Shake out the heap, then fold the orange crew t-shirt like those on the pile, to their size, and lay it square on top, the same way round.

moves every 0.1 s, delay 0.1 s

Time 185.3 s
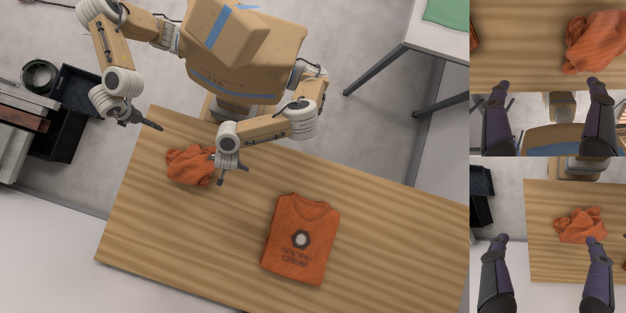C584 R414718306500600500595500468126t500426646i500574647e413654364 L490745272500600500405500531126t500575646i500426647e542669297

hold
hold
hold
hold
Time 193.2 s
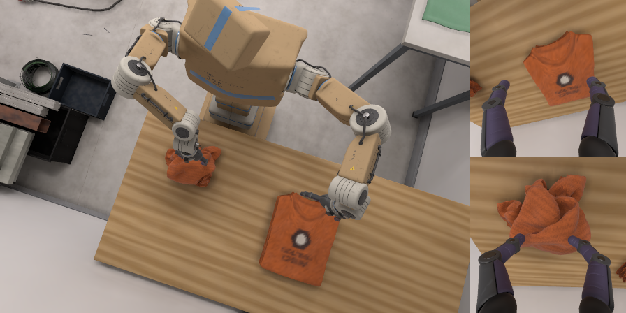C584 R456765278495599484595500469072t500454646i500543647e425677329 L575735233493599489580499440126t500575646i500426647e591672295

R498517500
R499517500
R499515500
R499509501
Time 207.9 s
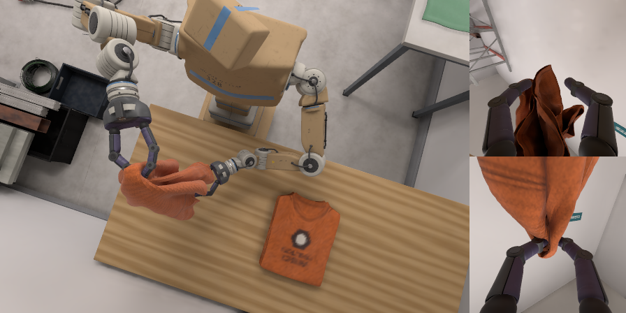C584 R450626260521500402598500521002t500496646i500514647e407656364 L456745251412482456545500411049t500534646i500468646e570742274

L480491492e481492497
L482492493e482492498
L489494496i500499500
hold
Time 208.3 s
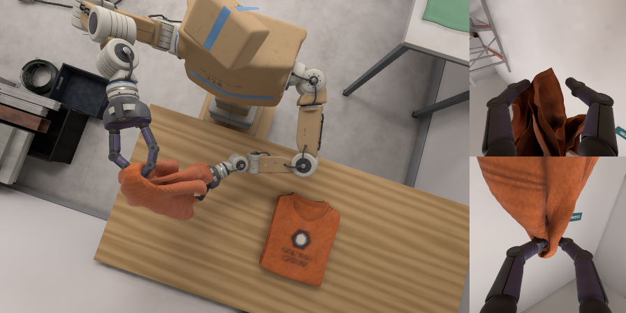C584 R449626260521500402598500521002t500496646i500514647e406655365 L449742247412482456545500411059t500538646i500462646e564739273

hold
hold
hold
hold
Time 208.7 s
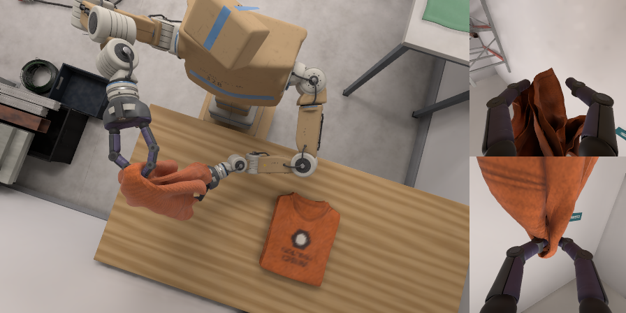C584 R449626260521500402598500521002t500496646i500514647e406655365 L449742247412483455545500411059t500538646i500462646e564739273

hold
hold
hold
hold
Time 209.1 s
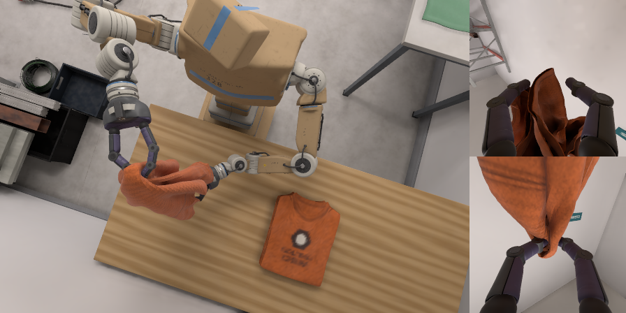C584 R449626260521500402598500521002t500496646i500514647e406655365 L449742247412483455545500411059t500538646i500462646e564739273

Lt500495500i500505500
hold
Lt500495500i500505500
Lt500495500i500505500
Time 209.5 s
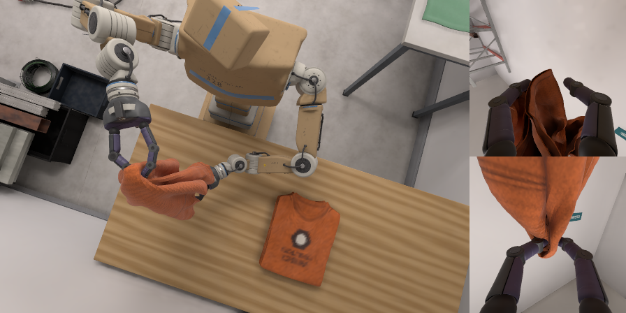C584 R449626260521500402598500521002t500496646i500514647e406655365 L449742247412483455545500411050t500534646i500467646e564739273

Lt500495500i500505500
Lt500495500i500505500
Lt500495500i500505500
Lt500495500i500505500
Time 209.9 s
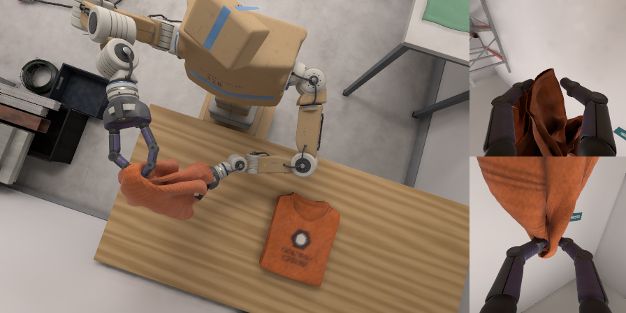C584 R449626260521500402598500521002t500496646i500514647e406655365 L449742247412483455545500411038t500527646i500472646e564739273

Lt500495500i500505500
Lt500495500i500505500
Lt500495500i500505500
Lt500495500i500505500
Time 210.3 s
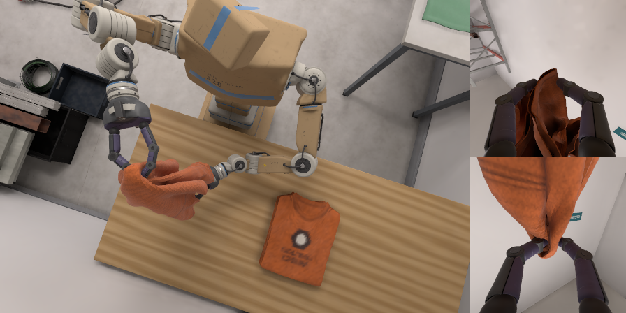C584 R449626260521500402598500521002t500496646i500514647e406655365 L449742247412483455545500411026t500521646i500478646e564739273

Lt500495500i500505500
Lt500495500i500505500
Lt500495500i500505500
Lt500495500i500505500
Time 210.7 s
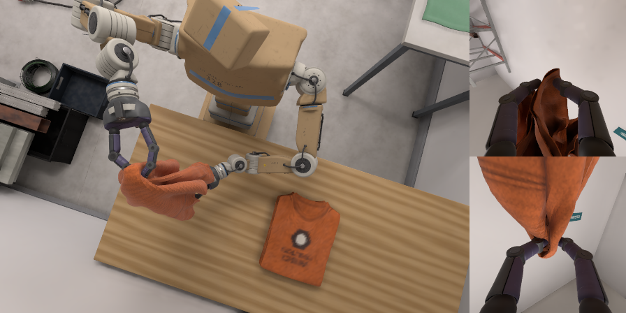C584 R449626260521500402598500521002t500496646i500514647e406655365 L449742247412483455545500411014t500515646i500484647e564739273

Lt500495500i500505500
Lt500495500i500505500
Lt500495500i500505500
Lt500495500i500505500
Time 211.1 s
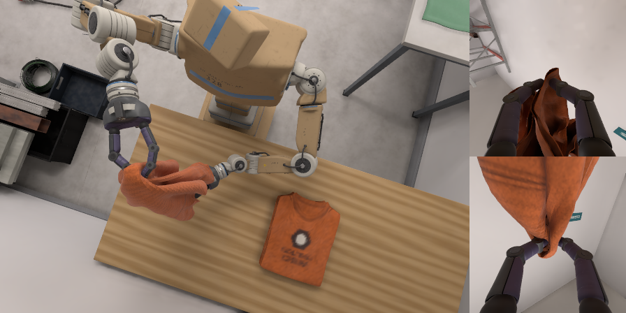C584 R449626260521500402598500521002t500496646i500514647e406655365 L449742247412483455545500411002t500509646i500489647e564739273

Lt500495500i500505500
Lt500495500i500506500
Lt500493499i500507499
Lt500495498i500506498
Lt500482491i500524488
Lt500472483i500539475
Lt500467477i500545465
hold
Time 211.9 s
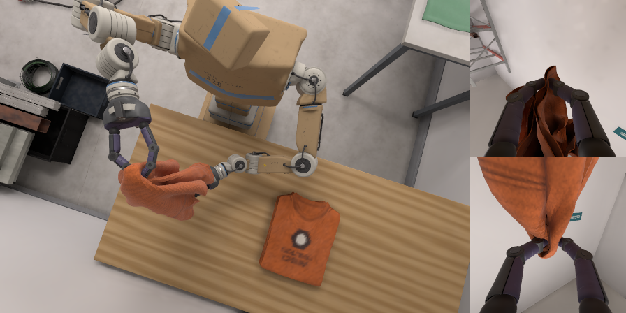C584 R449626260521500402598500521002t500496646i500514647e406655365 L449742247412483455545500411000t500506647i500491648e564739273

L501498501t500468478i500545466
hold
hold
hold
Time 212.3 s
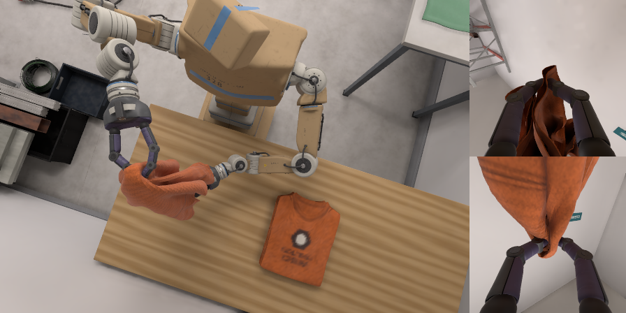C584 R450626260521500402598500521002t500496646i500514647e406655364 L449742247412483456545500411000t500505646i500491648e564739273

hold
hold
hold
hold
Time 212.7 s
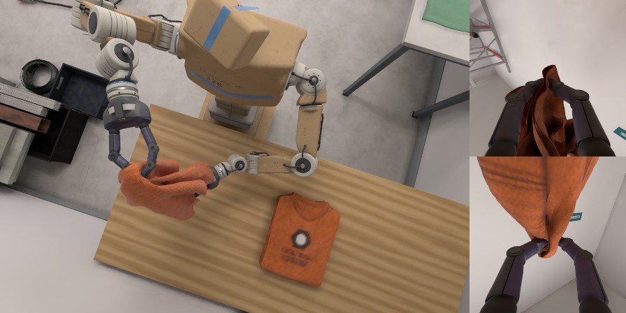C584 R449626260521500402598500521002t500496646i500514647e406655365 L449742247412483455545500411000t500504646i500491648e564739273

hold
hold
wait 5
R493508505501500501500 L514482498500498499500
R485518509e476512500 L527466495501497498500
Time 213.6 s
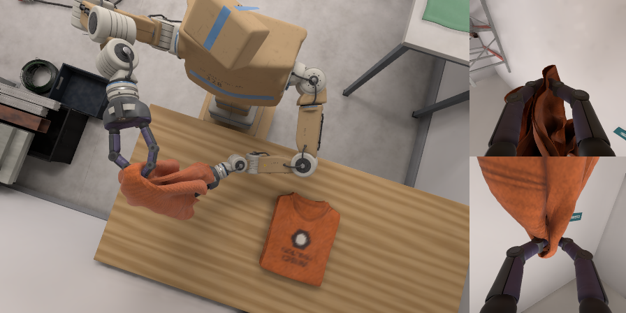C584 R448627260521501402598500521002t500496646i500514647e405656365 L451740247413483454546500411000t500505646i500491648e566737273

R482522511502500500500 L532459494501497498500
R480523510503500500500 L532458493501497498500e534465499
R482521509 L531459493501497498500e532464502
R481521509502500501500 L531459493501497498500e532466505
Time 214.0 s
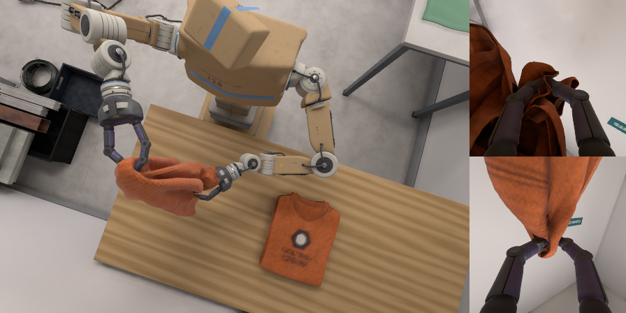C584 R441637264521503402598500521002t500496646i500514647e393662367 L465723243414486450550500414000t500504646i500490648e581723272

R481522510503500501500 L531460493501497498500e533466508
R483521510503500501500 L532460493501497498500t500470480
R482521510503500501500 L532460493501497498500
R483522510503499501500 L530458494501497498500
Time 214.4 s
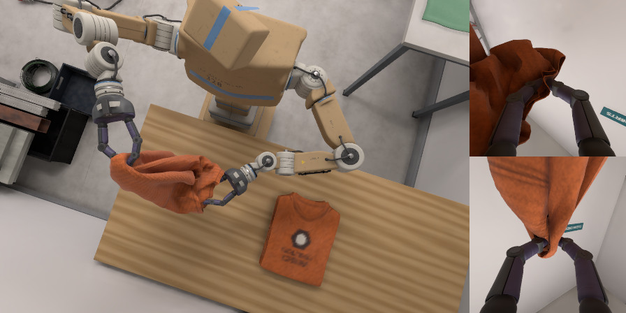C584 R432647268520507402598500520002t500496646i500514647e385667371 L478706240417489446554500416000t500504646i500490648e595709278

R488523511504499501500 L518455499501497498500
R492525512504499501500 L506451504501497498500e500461511
R494527513505498501500 L500447506502497498500
R495527514505498501500 L499448507502497498500
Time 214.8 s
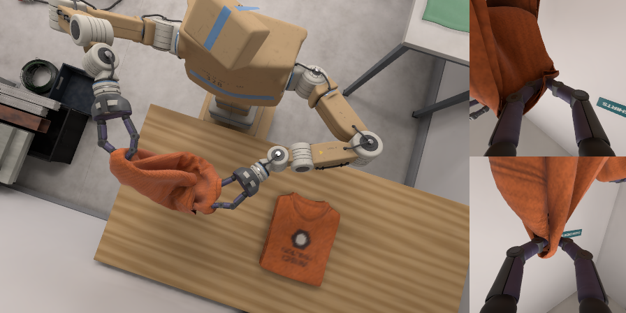C584 R428658272522513403597500522002t500496646i500514647e378673375 L483687240419492442558500418000t500504646i500490648e598694283

R495526514505498502500 L500448507501497498500
R496526513505498502500 L501448507501497498500
R496526512506498502500 L501448507501497498500e486466515
R496527513506498501500 L500448507501497499500e485466517
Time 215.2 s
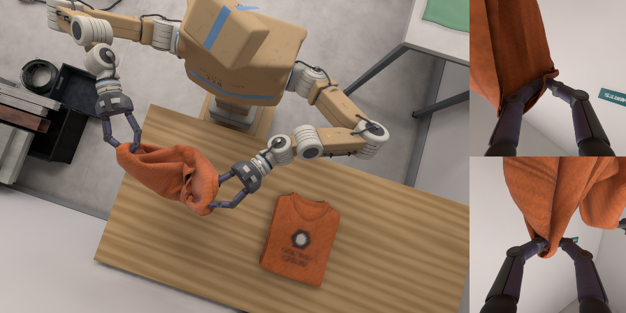C584 R426670277524520405597501525002t500496646i500514647e373678379 L483665242421495439561500421000t500504646i500490648e593680289

R496527514506498501500 L500448507501496499500e483469517
R496526513505498502500 L500449507501497498500e481473516
R495526512505498502500 L501449507501497498500e479474517
R496526513505498501500 L501447507501497499500e477474519
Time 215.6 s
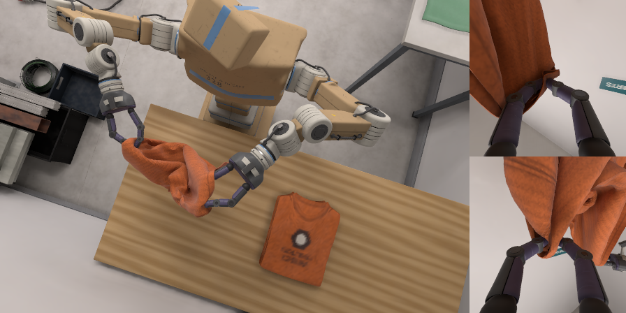C584 R424683283526528408596501527002t500496646i500514647e369683383 L483644244423498436564500423000t500503646i500490648e586668296

R496526513505498501500 L501447507501497499500e474474522
R496525512505498502500 L501451507501497499500
R498515508 L502470504
L502489501
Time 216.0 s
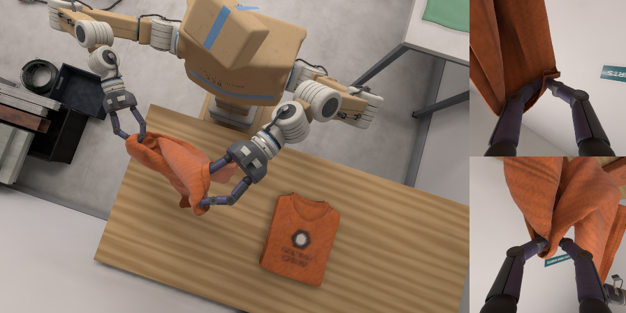C584 R422693287528533410596500530002t500496646i500514648e367688386 L482626247425500434566500425000t500503646i500490648e577659305

R503499500501500500500
hold
hold
hold
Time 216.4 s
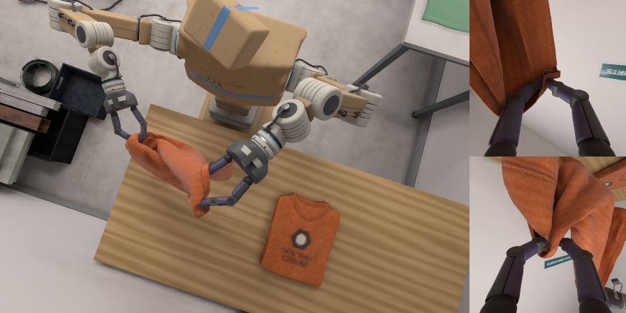C584 R422693287528534410596500529002t500496646i500514648e367688386 L483625246425500433567500425000t500503646i500490648e577659305

hold
R501496501 L502496501
R501491501e499497495 L502492501e496496495
R502486502e497493492 L502486502e496492492
